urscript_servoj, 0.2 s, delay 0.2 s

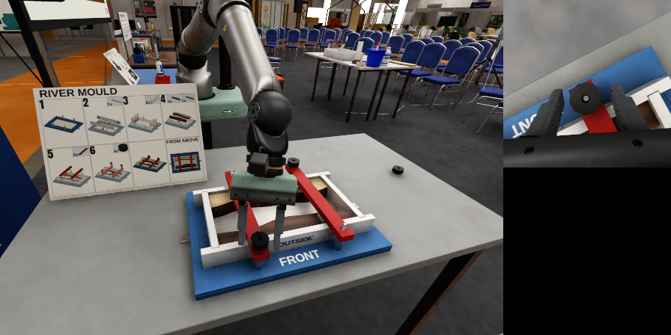R joints -10 62 -6 61 -14 35 41, 802 47 97, 41 -17 -89, -38 -93 0, 52. Torso joints 583. Base. Camera 1080 -55 437, -81 24 -53, 27 96 3
servoj([-0.1803, 1.0787, -0.1060, 1.0682, -0.2506, 0.6085, 0.7159])
rq_move(135)
set_torso([0.583])
set_base([0.000, 0.000, 0.0000])

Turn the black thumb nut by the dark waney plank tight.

servoj([0.2545, 1.1386, 0.5327, 1.0661, -0.3780, 0.6225, -0.3435])
set_base([0.000, 0.000, 0.0003])
